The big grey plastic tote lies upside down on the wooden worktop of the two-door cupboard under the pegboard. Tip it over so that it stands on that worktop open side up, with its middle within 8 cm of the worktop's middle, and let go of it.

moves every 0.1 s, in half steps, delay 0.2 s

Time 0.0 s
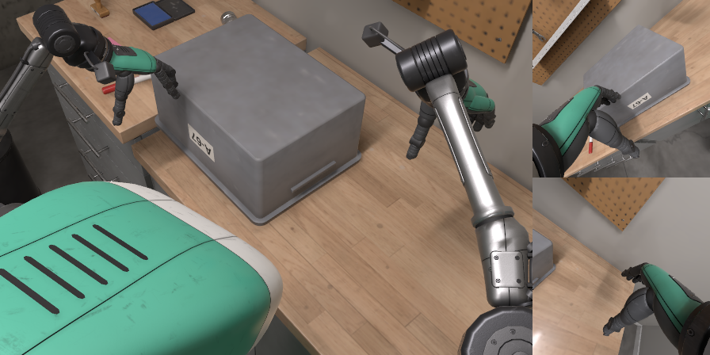C550 R570647399500600500577500564096t515488623i521606624m504606625r487607622l472604602e563624302 L451665437499600500423499437096t515512623i521394624m504394625r487393622l472396602e380675389

hold
Lt507496501i500497499m500499500
Lt537473501i501491496m500491499r500496499
Lt558443487i503475486m500478495r499487495l497496497
Lt551418467i505470479m500461483r496472485l494491493
Lt511412453i505470475m500464479r495469480l490484486
Lt486437463i503484485l491484485
Lt480467480i501495494m501491491r499491492l494492492
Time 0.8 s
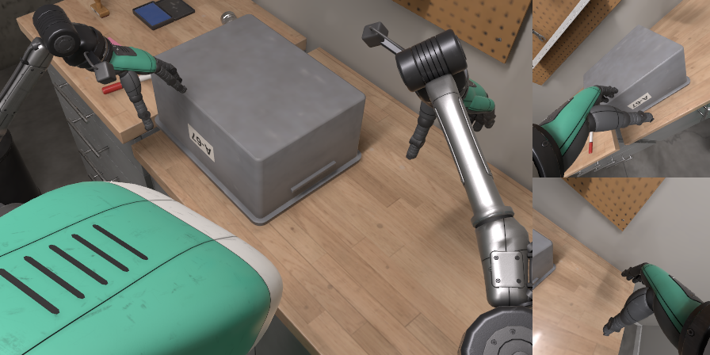C550 R570647399500600500577500564096t515488623i521606624m504606625r487607622l472604602e563624302 L451665437499600500423499437075t574461613i524373613m504370620r486379616l470394601e380675389

Lt490491495i499501501m500499499
Lt495506506i493524518m500526518r500509508l499501500
Lt492521512i491557526m499573520r502553520l502523512
Lt482535511i493578519m501600485r506592498l510561505
Lt470543500i497561506m502578455r507587459l515575476
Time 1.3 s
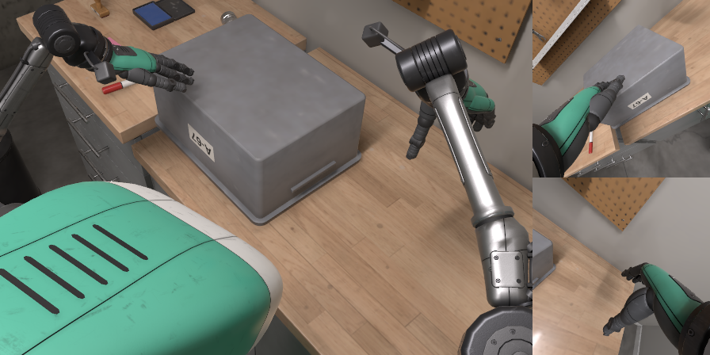C550 R570647399500600500577500564096t515488623i521606624m504606625r487607622l472604602e563624302 L451665437499600500423499437026t559400578i524367608m504353608r483360602l462383593e380675389

Lt472536493m502537456r504549450l512552456
Lt480525493r502512467
Lt490512498m501502493l503502487
Lt496504498i500502499m500500495r500500494l501500495
Rt507504501i500503499m500501500 Li500506498
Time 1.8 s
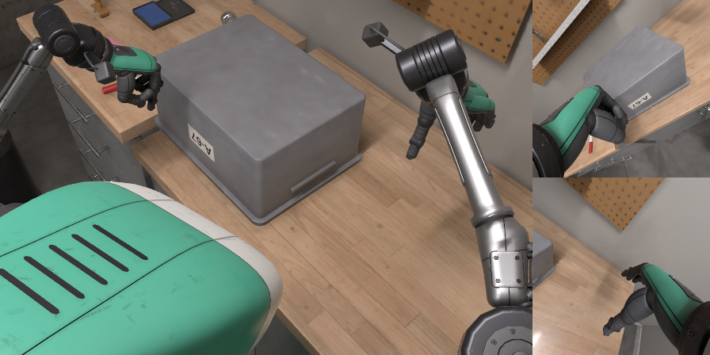C550 R570647399500600500577500564096t515488623i521606624m504606625r487607622l472604602e563624302 L451665437499600500423499437000t526451582i517446626m506456579r490460572l477461564e380675389

Rt537527501i501509496m500509499r500504499 Lt499501498i500505499
Rt558557487i503525486m500522495r499513495l497504497 Li500502500
Rt551582467i505531479m500539482r497528485l494509493 Li500501500
Rt511588453i505530475m500536479r495531480l490516486 Li500501500
Rt486563463i503515485l491516485
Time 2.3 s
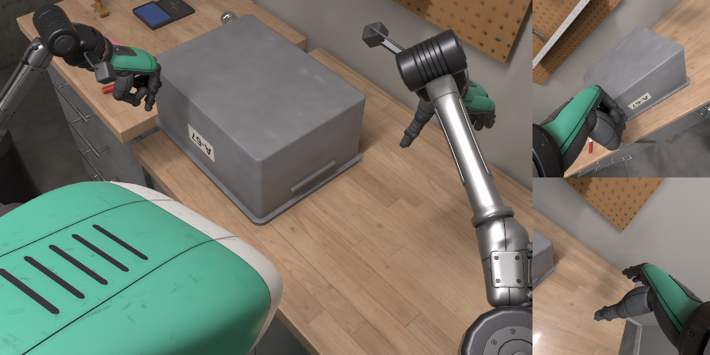C550 R570647399500600500577500564089t551511624i522615620m504616624r487611620l471605602e563624302 L451665437499600500423499437000t521456580i517451625m506456574r490460566l478461560e380675389

Ri501504496m501508493r498509492l494508492
Rt490509495i499498502m501499500l497503497
Rt495494506i493476518m500477515r501488509l499499500
Rt492479512i490442527m499425517r503448520l502477512
Rt482465511i492420520m501400482r506409497l511437506
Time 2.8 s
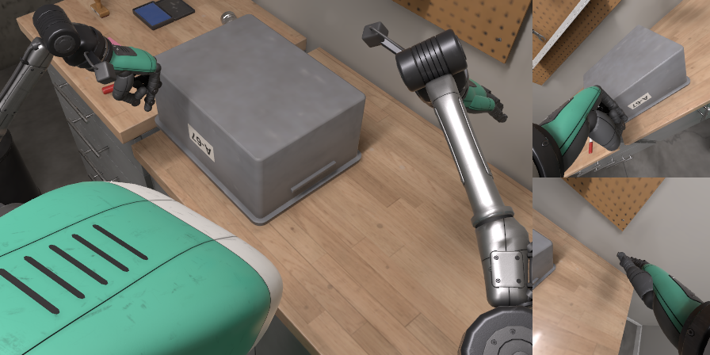C550 R570647399500600500577500564030t561601576i526640602m504651604r483642601l462618591e563624302 L451665437499600500423499437000t521456580i517452625m506456574r490460566l478461560e380675389

Rt470457500i498435507m502421455r506415459l515425477
Rt472464494i501463498m503465455r504451450l512447458
hold
Ri500498499m500499494
Rt497498497i500498500r500500494l501500495
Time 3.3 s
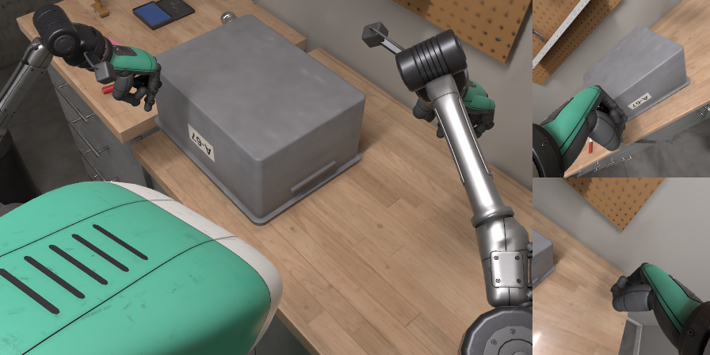C550 R570647399500600500577500564000t532556585i517555627m506545580r489541579l475540577e563624302 L451665437499600500423499437000t521456580i517452625m506456574r490460566l478461560e380675389

R497508492502504503500t497497498i500496499m500500499r500500496l500501496 L511498517500500493500
R495520482505512511500 L527496542502502482500
R493530471509520518500 L544496564504504473500
R493538464511524521500 L554496579504504466500
R491542460511526521500 L559496588504504462500
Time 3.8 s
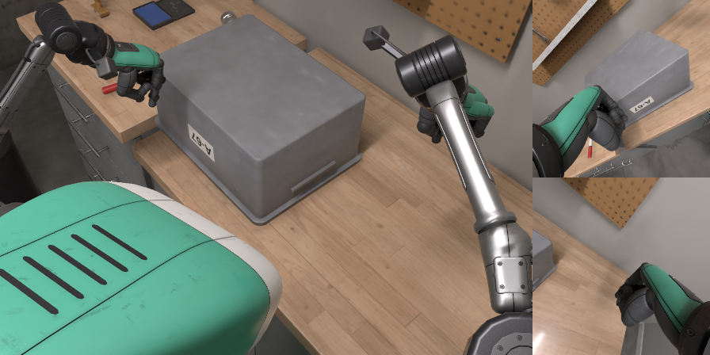C550 R570649397497600502579501561000t521545581i517549625m506544575r490540566l478539560e565625300 L453665441505600500422504437000t521456580i517452625m506456574r490460566l478461559e380674390

R490544459511528524500 L562496591505504461500e510486520
R489544457511528524500 L562498591507504460500
R489544457511526524500 L562502591505504461500
R490542459511526524500 L560510590504504466500
R490544459511526524500 L561526587504502473500
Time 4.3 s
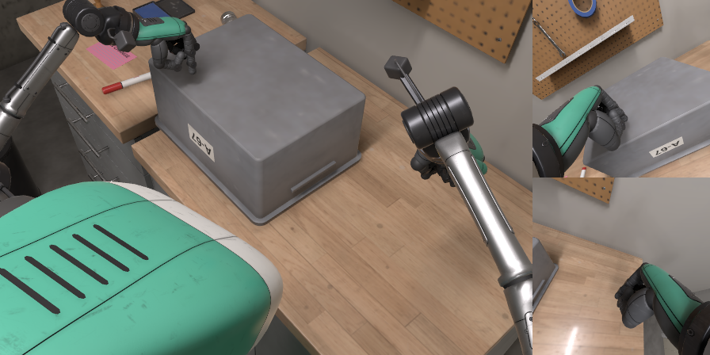C550 R566660388479597515590513541000t521544580i517548625m506544575r490540566l478539560e573632288 L470664464536593503425531441000t521456580i517452625m506456574r490460566l478461559e384671397

R490544459511526524500 L553536578504500483500
R488544460511526524500 L542538561
R487544458511526524500 L525538539
R487544458511526524500 L511540517
R491532468508520516500 L502532503
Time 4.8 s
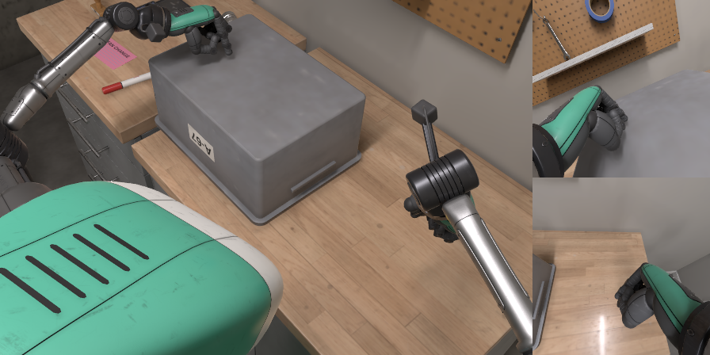C550 R563671377465588533593529521000t521544580i517548625m506544575r490540566l478539560e579640275 L485670485553584503431546444000t521456580i517452625m506456574r490460566l478461559e392662406

R496516486503510508500
L501526502
L502526503497500502500
L502526503i500503499
hold
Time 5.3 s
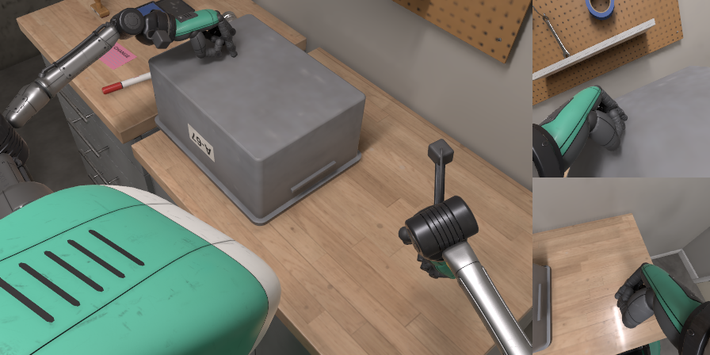C550 R560677371460581543591540510000t521544580i517548625m506544575r490540566l478539560e581645268 L486673486555583506432548445000t521456580i517450625m506456574r490460566l478461559e393661407

hold
Li501503499
R504502509 L502526503
Li501504499
R503502508 L504526502
hold
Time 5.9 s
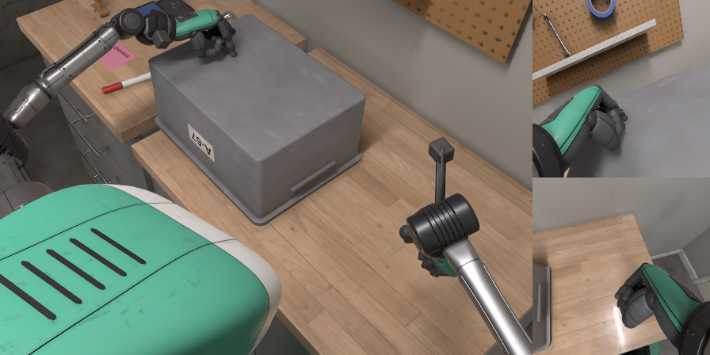C550 R561678371460581543591540510000t521544580i517548625m506544575r490540566l478539560e581645268 L486673486555583506433549444000t521456580i518451625m506456574r490460566l478461559e392661407

R500500504 Li500503499
hold
R500516496504508507500 L506530494
R499538484508518516500 L510534486i500503499e495504496
R501554480510526522500 L523536469e489506490
R506558484511528524500 L533534452
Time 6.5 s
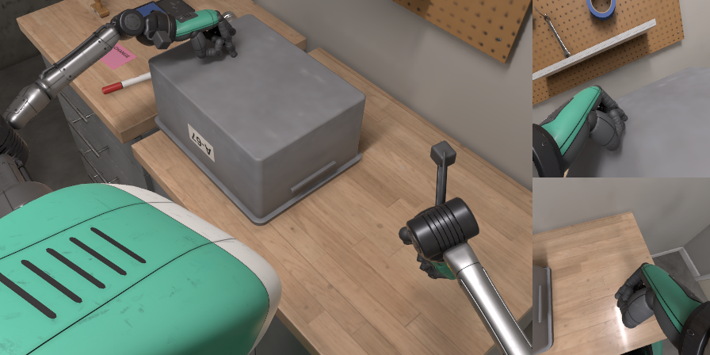C550 R561680371459579546590543507000t521544580i517548625m506544575r490540566l478539560e581646267 L486673486556583506433549444000t521456580i517450625m506456574r490460566l478461559e392662406

R510562489512526523500 L543532434i501508497
R511562491512526523500 L549530421i501509497
R509562492511526524500 L552530414i502514496
R508562490511526524500 L551528412i503517495
R509554492510524520500 L550526412495504503500i503519494
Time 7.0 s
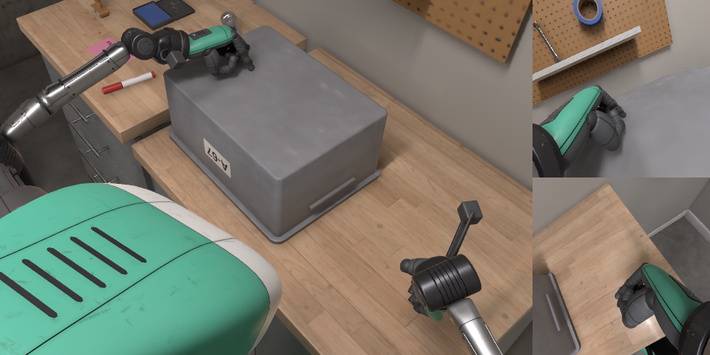C550 R562695367457564564579561492000t521544580i517548625m506544575r490540566l478539560e581656257 L495674472556583507433549444000t521456580i515441627m506456574r490460566l478461559e389665403

R507542493507520515500 L552526411i503520494
R503526498504512509500 L552528411i503518494
Re500498496 L550528412494502506500i503518494e504484507
L548530419i503516494
L543530427
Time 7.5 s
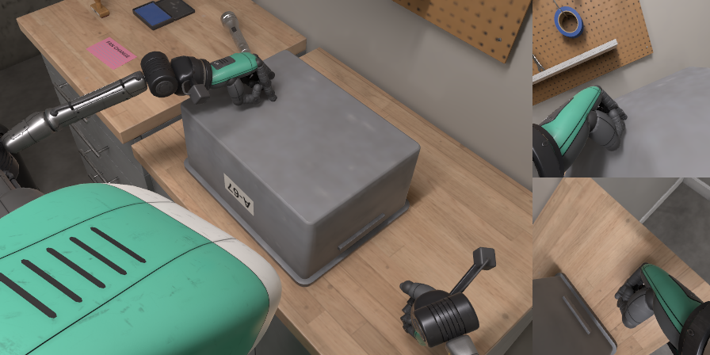C550 R563705365461553575567572484000t521544580i517548625m506544575r490540566l478539560e580662250 L508674450556582507433550445000t521456580i517449625m506456574r490460566l478461559e388666402

L537530440
L530530454494502506500
L519504474
L505466492492498505500
L489448512483492504500i501511495
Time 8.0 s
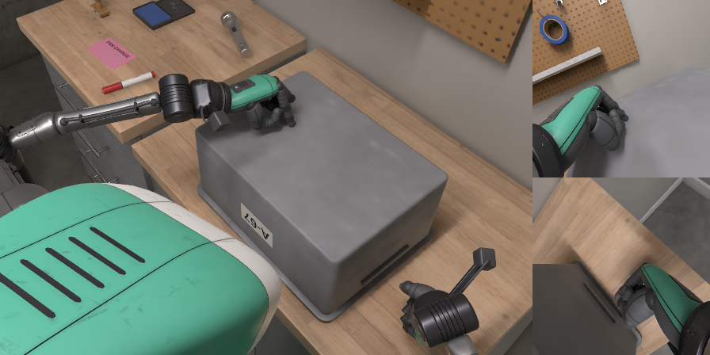C550 R563705365461553575567572484000t521544580i517548625m506544575r490540566l478539560e580661250 L516674435556583506433549445000t521456580i519453624m506456574r490460566l478461559e390663404

L471450526476486504500i500503499
L461472532472484504500i499498501
R499500498 L459488536469482503500i499496502
L462498537466480503500
L462500537469480503500i500498501
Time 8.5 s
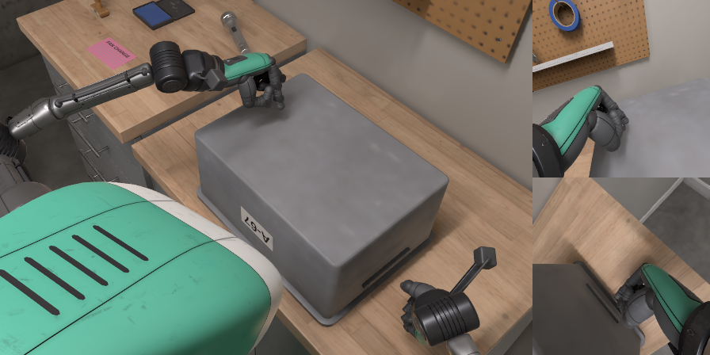C550 R563705366461553575567572484000t521544580i517548625m506544575r490540566l478539560e580661250 L510664440553585495438535430000t521457581i518457623m506456574r490460566l478461559e391661405

L461500535469482503500
L461500535469482503500i500498501
L459500536469480503500i499498501
L459500536469480503500i499498501
L461500535469482503500
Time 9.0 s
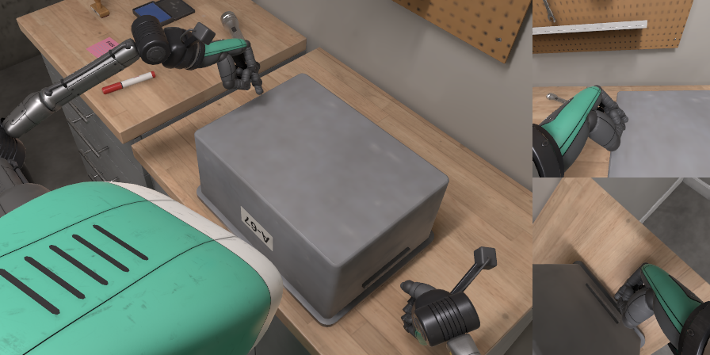C550 R563705366461553575567572484000t521544580i517548625m506544575r490540566l478539560e580661250 L500664448553582480451510413000t521456580i518454624m506456574r490460566l478461559e390663404

L461500535469482503500
L461500535469480503500
L461502535467480505500
L465502530472484504500
L473502525479488504500
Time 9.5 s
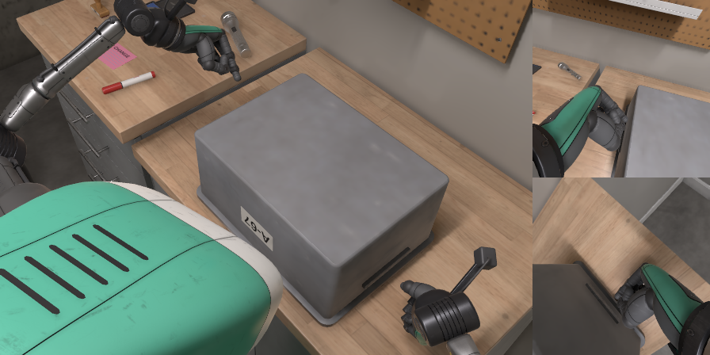C550 R563705366461553575567572484000t521544580i517548625m506544575r490540566l478539560e580661250 L489664457557575466468482407000t521456580i517454624m506456574r490460566l478461559e391662405

L484500515488492503500
hold
hold
hold
hold
hold
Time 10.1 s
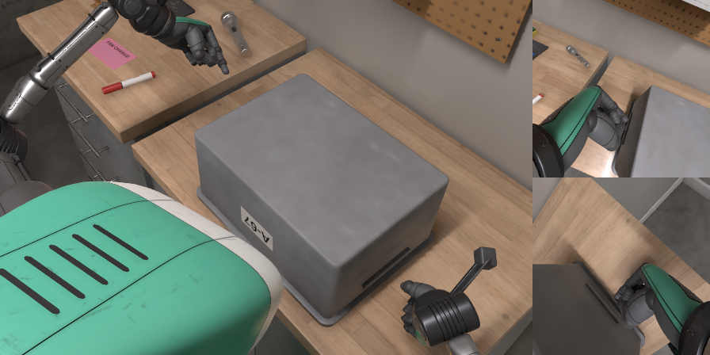C550 R563705366461553575567572484000t521544580i517548625m506544575r490540566l478539560e580661250 L484664461558572461476469408000t521456580i517454624m506456574r490460566l478461559e392660406

R498498497
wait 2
R499500498
hold
L500502500
R498504501501502502500 L499520498493496500500e491500494
R495508503502502503500 L500546496484490501500
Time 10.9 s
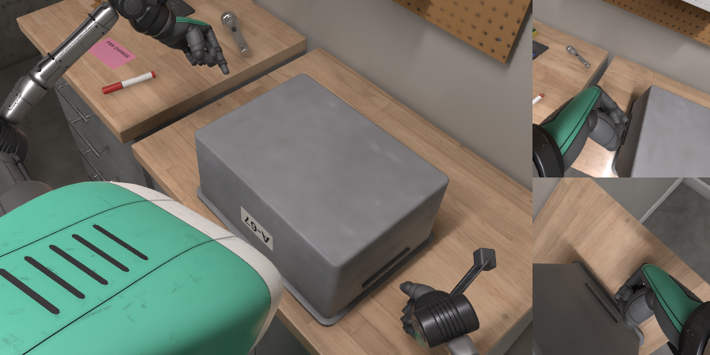C550 R563705365461553575567572484000t521544580i517548625m506544575r490540566l478539560e580661250 L484664461558572461476469408000t521456580i517454624m506456574r490460566l478461559e392660406

R490510507502504503500 L498568494475484502500
R488512510502504503500 L498582494471482502500
R486514511503504505500 L499588491468480502500
R486514511503504505500 L499588491468480502500
R488512510502504503500 L499588491469480503500
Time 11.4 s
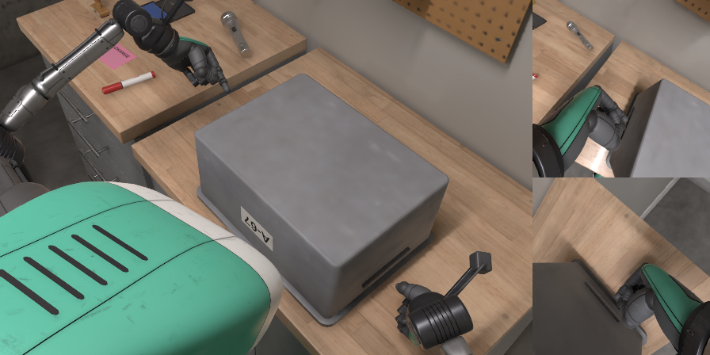C550 R561707367461551577565574484000t521544580i517548625m506544575r490540566l478539560e580663251 L484677460561566456485455412000t521456580i517454624m506456574r490460566l478461559e390662404

R489512512 L499588491469480503500
R487512513499502503500 L501590487468480502500
R487510513501502502500 L504590483471482502500e502494503
R489508512501502502500 L512572478478486502500
R491506508 L519548471487492501500
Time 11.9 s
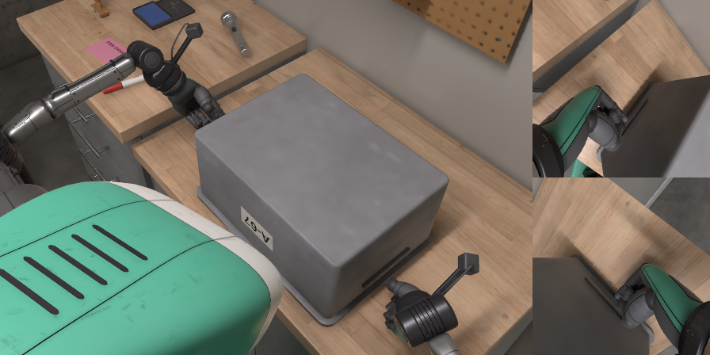C550 R558710370462549579562576483000t521544580i517548625m506544575r490540566l478539560e580665254 L485700457569553450501431428000t521456580i517454624m506456574r490460566l478461559e389664403

R489504512 L524524470496496500500
R483502518 L520508473
R481500522 L518500476
R483498521 L516498480
R481498519 L516500480i500499500
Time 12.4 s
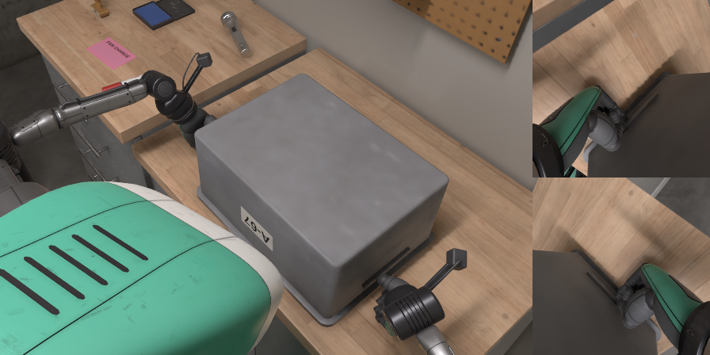C550 R555712374462548579562577483000t521544580i517548625m506544575r490540566l478539560e580667259 L489712450572548450507423436000t521456580i517454624m506456574r490460566l478461559e389663404

Li500499500
hold
Ri501496499 Li500501500
R481504515i501495498
hold
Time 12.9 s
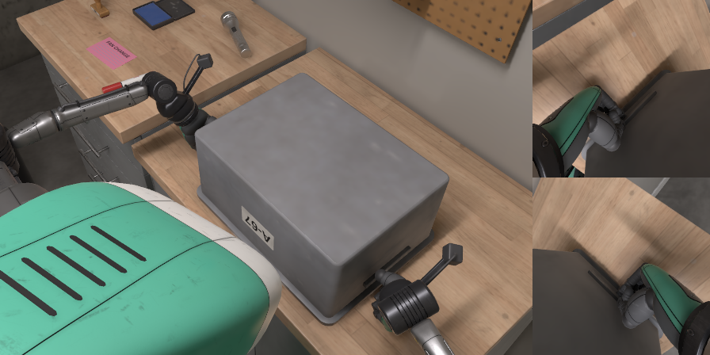C550 R555711375464549579562576481000t521544580i517551625m506544575r490540566l478539560e580667261 L490711450573549451508424436000t521456580i517451625m506456574r490460566l478461559e389664403

R478494514503496501500i501494498 L514496481499504498500i500502499
R477480515506496498500i501495498 L515482479501504494500i500503499
R474460512508496495500i501493498 L512462478505504492500
R475442509510496493500i501489497 L507444478506504491500i502511497
R477424505510496493500i502482495e503470505 L504426481505504490500i503517495
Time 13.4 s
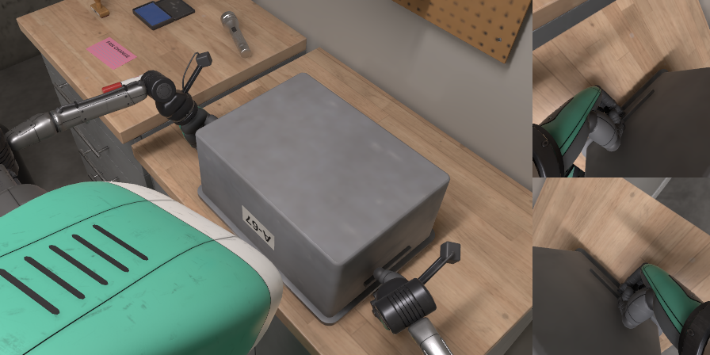C550 R554709375465549580564575482000t521544580i516560628m506544575r490540566l478539560e581666261 L490709449573548452507425435000t521456580i515441627m506456574r490460566l478461559e388665403

R479414501510496493500i503479495e503464505 L501416480505504490500i503520495
R477414501511496495500i504477494e502466503 L501416480505504490500i504522494
R477420501511498495500i504474493 L501422480505504490500i504524493
R477428501510496493500i504473492 L503430479503504491500i504524493
R477438501510496493500i505473491 L503440479503504491500i504524492
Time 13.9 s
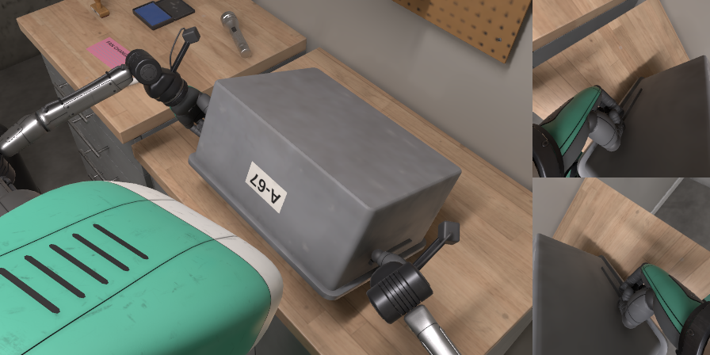C550 R551691373468547583568572486000t521544580i515564628m506544575r490540566l478539560e581659260 L489691447576546455502428430000t521456580i515440628m506456574r490460566l478461559e386668399

R475446502510496493500i505474491 L504450476505506490500i504522492
R473456503511496495500i505473490 L504456476505506490500
R472466504511494495500i505473490 L505466475506506491500e492504491
R470472505510494493500i505473489 L507472474506504491500i503514494
R471472507510496493500i505474489 L509472473506506491500i503514494
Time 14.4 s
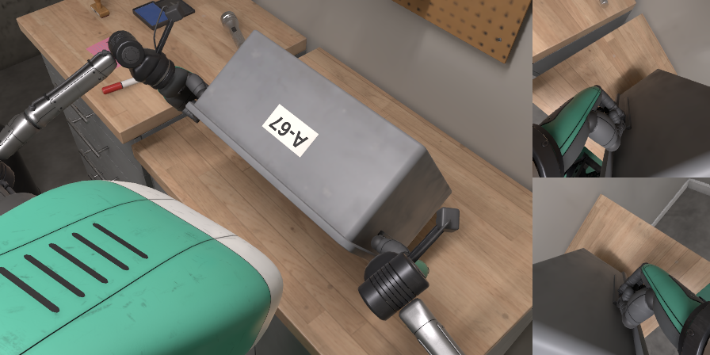C550 R550678371473544585573567489000t521544580i516556627m506544575r490540566l478539560e581654259 L486677446579543457497432427000t521456580i517452624m506456574r490460566l478461559e385671397

R472466509510496493500i505474488 L510468472505506490500
R499502498498500501500i505475488 L500502500498500501500
R501516502
Li502511494
R497500507502498499500i503487493 Li501505497
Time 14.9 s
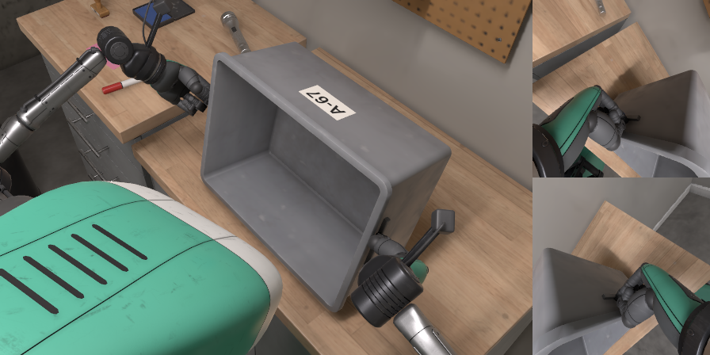C550 R549675369474544586575566489000t521543580i519540621m506544575r490540566l478539560e581652258 L484674446580542458495434425000t521457580i519460621m506456574r490460566l478461559e384672396

Ri503488493 L506500494
R493498504i502489494 L505498492i501505497
R492496505i502491495 L505496490i501503498
R480488513504494502500i502492496 L509490477500504500500i500502499
R471480518505492504500i502492496 L515482469500506500500
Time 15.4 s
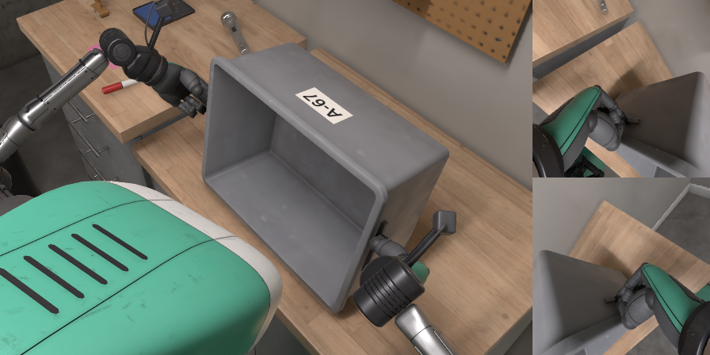C550 R549675369474544586575565489000t521542581i519539621m506544575r490540566l478539560e581653258 L484675447580542458496434425000t521456580i519461621m506456574r490460566l478461559e384672396

R473478520500492504500i502491496 L521478470498506501500i497503499
R502500499500500500500 L500502500500500500500i501508497
R502508499i502487494 Li501508497
Li501507497
Ri500499500 Li500501500
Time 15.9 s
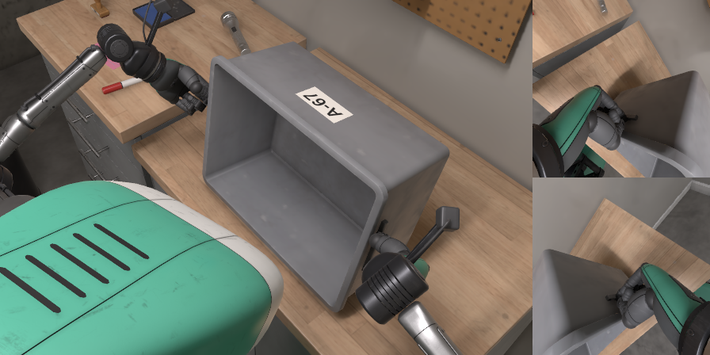C550 R549674369473543586574567490000t521543581i518541622m506544575r490540566l478539560e581653258 L484673446581542458496433425000t521456580i518456623m506456574r490460566l478461559e384672396

Ri499499500 L502498499
Ri499496498
R503494491496496505500i499499499 L493496507500502500500i499500500
R512488478493494512500 L479494516498506501500i499499500
R506494470488496518500i499503501 L467500512i499497501
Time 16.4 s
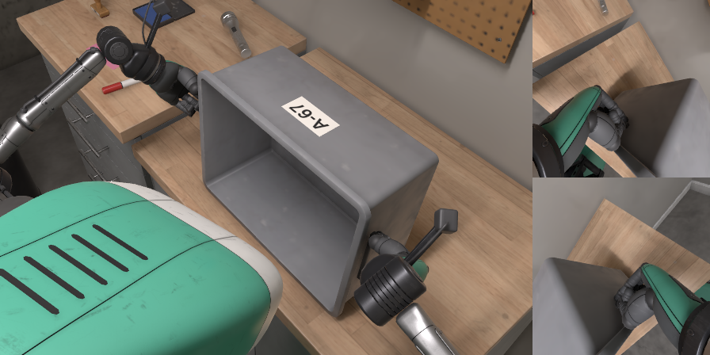C550 R549674369473543586574567491000t521543581i518542622m506544575r490540566l478539560e581653258 L484673446581542458496434425000t521456580i518456623m506456574r490460566l478461559e384672395

R491508468484498520500i499506503 L465512497497502502500
R476518475484498520500i499506503 L471520481497500502500i500498501
R471518488486500516500 L480518473498500504500
R470512505492500510500 L496510472i500498501
R474504519 L513504472
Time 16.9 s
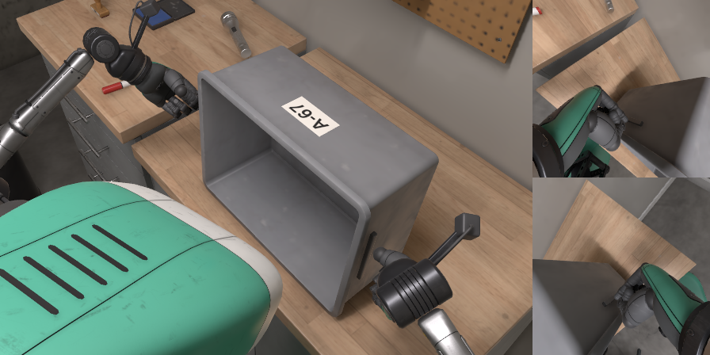C550 R546675362463547580563576484000t521544580i517547624m506544575r490540566l478539560e581653253 L476676445579542455495432427000t521456580i518454624m506456574r490460566l478461559e382675393

R481500522 L520502475
R484500520 L516500480
R485500514i500501500 L512500482
L514502484
Ri500501500 Li500502499
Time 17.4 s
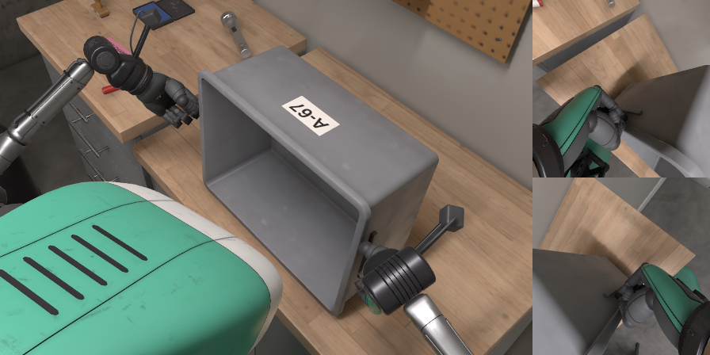C550 R542676365463549579561577481000t521544580i517548625m506544575r490540566l478539560e581653259 L478676441579543456497432427000t521455580i517451625m506456574r490460566l478461559e381677390

Ri499500500
Lt500501501
R484502513
Rt500499501 Li500502499
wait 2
R485492514t500498501 L517492486
R489482519502498499500i500498499 L523482488500504500500t500502501e501480513
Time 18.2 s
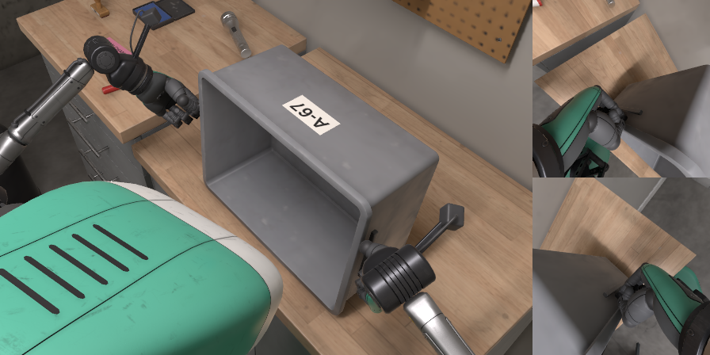C550 R542676365463548579561577481000t521545580i517549625m506544575r490540566l478539560e581653259 L478676441579543456496432427000t521455580i517451625m506456574r490460566l478461559e381677390

R497470525506498494500 L532470494502504496500i500503499
R503464527507498493500 L538464499504504495500
R505464530509498492500i501494498 L542462502506504494500t500503502i500506498
R507466529510498489500t499496502 L540468503507502493500i501508497
R507470529511498488500i501492497e499484517 L537474502506504491500t500500501
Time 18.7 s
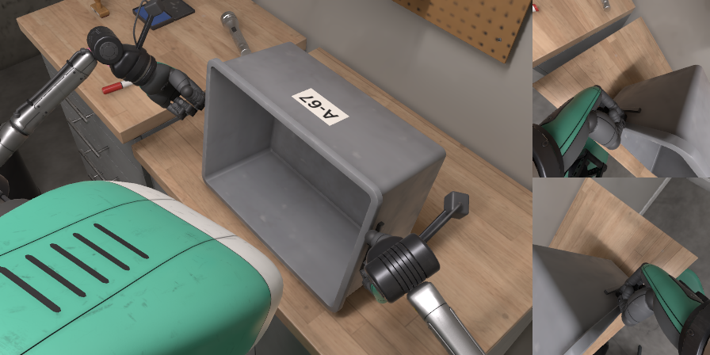C550 R545671367465548580563576482000t522546579i516552626m506544575r490540566l478539560e581651261 L481671443579542456495432426000t521455580i516447626m506456574r490460566l478461559e383674394

R503476527511498488500t499495503 L533480500506504491500t500499499
R496484519508498490500i501491497 L523486492i502512496
Rt498495503 Lt500499499i502513496
R486496511503500498500i502491497 Li502514495
Ri502491496 Li502515495
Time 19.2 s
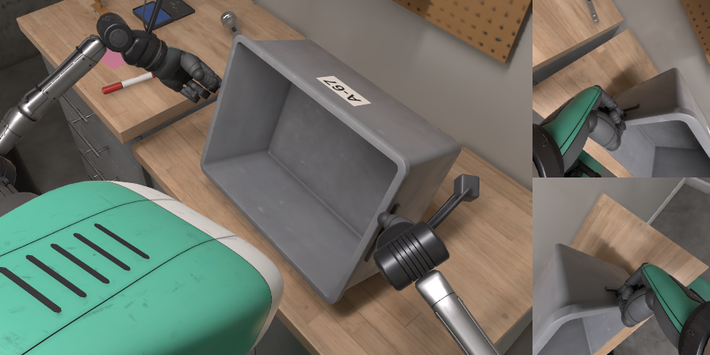C550 R549665371468545583569572487000t522545580i517551625m506544575r490540566l478539560e581649261 L486666447581540458492437423000t521456581i516445626m506456574r490460566l478461559e385670398

Ri502490496 Li503515494
R484496513t498495503 L515498483i503516494
Li503516493
Rt497495503
hold
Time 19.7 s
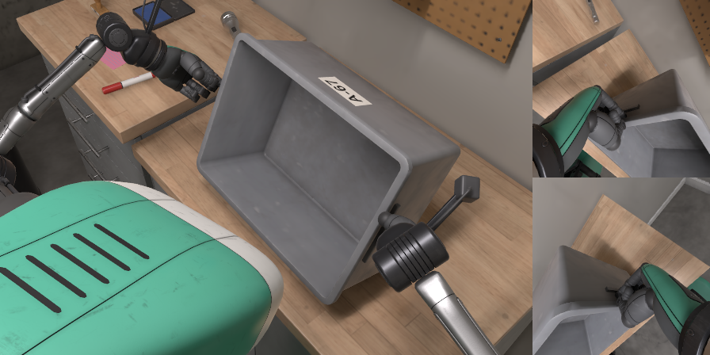C550 R550665371469545584569572487000t522544580i517549625m506544575r490540566l478539560e581649261 L486666448582540459492437423000t521456580i517448626m506456574r490460566l478461559e385670398

Ri501493497 Li502514494
Ri501494497 Li503517493
Rt498497502
R499494527504498495500t499497502i501495498 L529496493500506496500i503518493
R518490543508498490500i501496498 L549490509503506493500i504519493
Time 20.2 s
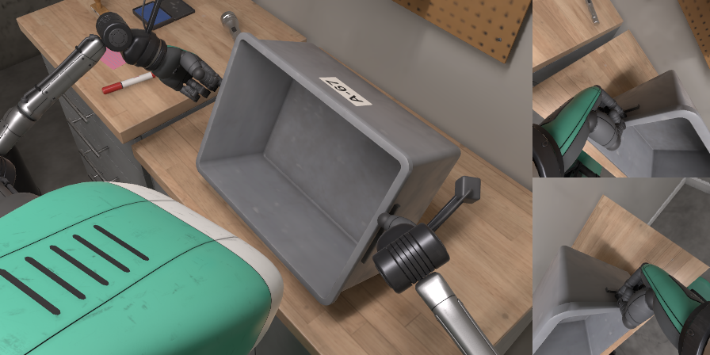C550 R550665371469545584569572487000t520543580i517548624m506544575r490540566l478539560e581649261 L486665447582540459492437422000t521456580i516446626m506456574r490460566l478461559e385670398

R535492558512498485500 L566492524505504492500i504520492
R544498564512498482500i500497498 L576500532506504491500i504520492
R548504567514498481500i500497498 L579508534505504490500
R549512568515496483500 L581514536505504490500i504519492
R546518568514496484500t500499501i500497499 L581520536506504491500i504519491
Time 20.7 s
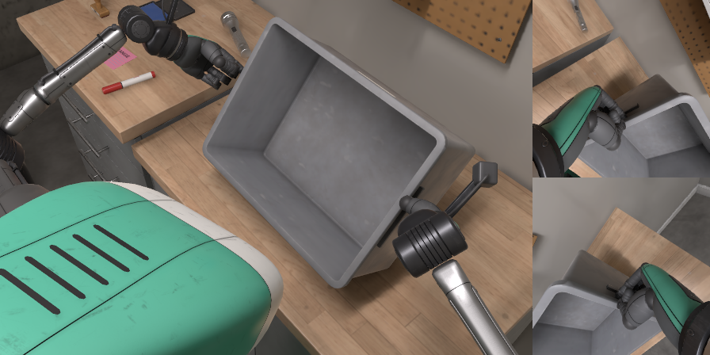C550 R561664380473541587575565492000t520542581i517549625m506544575r490540566l478539560e581650263 L497664457584537460488442420000t521456580i517450625m506456574r490460566l478461559e390663404

R545524566514496484500i500498499 L579524534508504490500
R540534565514496484500t501500500e498516534 L574530530506502491500
R534540559512496485500t500501499 L568536528507502493500i503513494
R524544549511496488500t500501499 L559538521507502493500i502512494
R517542541511498491500t500502499 L549538513506502494500i502512494
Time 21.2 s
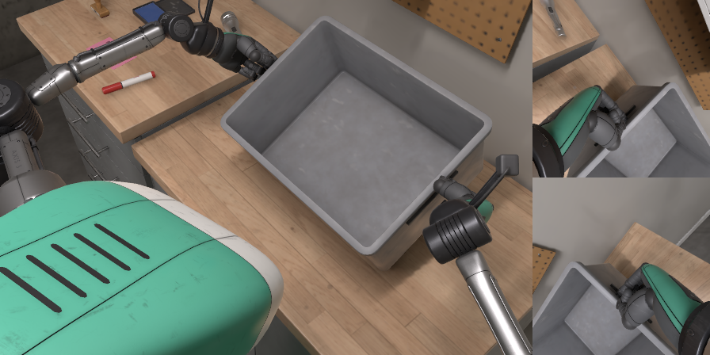C550 R578669394478535591584555499000t521542582i516552626m506544575r490540566l478539560e581654268 L514670470587532462483447417000t521456580i518456623m506456574r490460566l478461559e400651412

R508540531509498492500i501492497 L539538505504502495500
R499542524 L531536499i502513494
R491536520505496497500t498501500i501491497 L523532495503502498500
R486530516505496497500i501491497 L517526489
R486534511t498501500i501490496 L515524483i502512495
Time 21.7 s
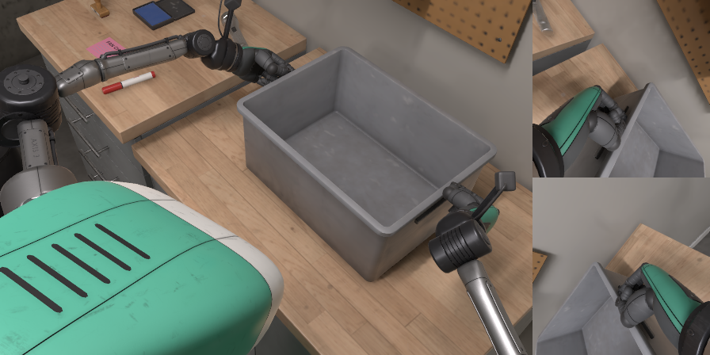C550 R585680401480531593587550502000t523543581i516555626m506544575r490540566l478539560e581660272 L522681476588530463481451415000t521456580i518453624m506456574r490460566l478461559e410647417

Rt496502500i502490496
Rt495503499i502490496 L519514485i502509496
hold
Ri500499499
R482508516t500501500i499501500 L518508484499504503500i501505498
